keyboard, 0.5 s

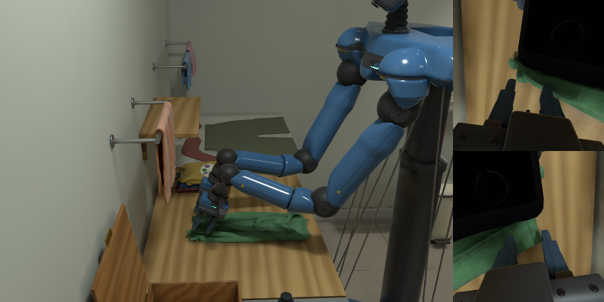R -95 848 1485, -41 91 -6, -91 -41 -3, 38. L -92 848 1372, -41 91 4, 91 41 3, 38. Base. Camera 901, 0 38 92, 100 1 0

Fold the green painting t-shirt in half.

R> a6 f1 w3 l2 z6 L> a5 f1 w2 l2 z8
